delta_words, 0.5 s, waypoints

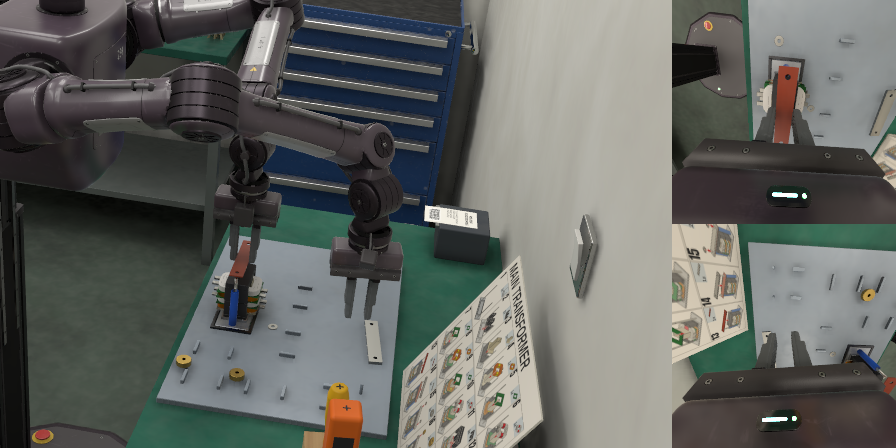R 134 829 1312, 0 100 0, -100 0 -3, 20. L -68 844 1484, 0 100 0, 99 0 -10, 23. Base. Camera 975, 5 46 89, 99 -12 0

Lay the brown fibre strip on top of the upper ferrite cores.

R left 1 L left 1 down 9 tipaway 0 close 8
